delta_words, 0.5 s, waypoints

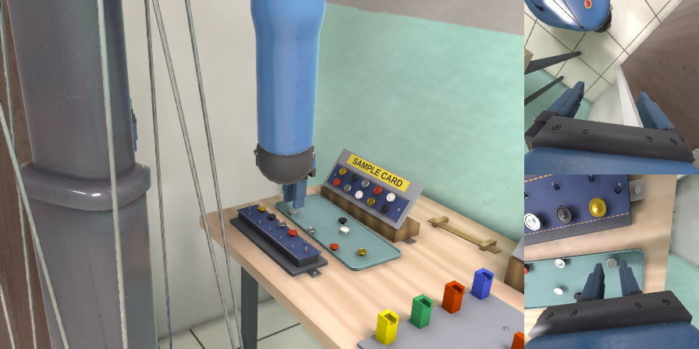R 87 573 1161, 0 100 0, -53 0 85, 29. L -360 480 1268, 1 100 0, -90 0 44, 94. Base. Camera 617, 1 40 92, 100 -2 0

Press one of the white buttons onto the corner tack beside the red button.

R down 24 L right 0 B500500500
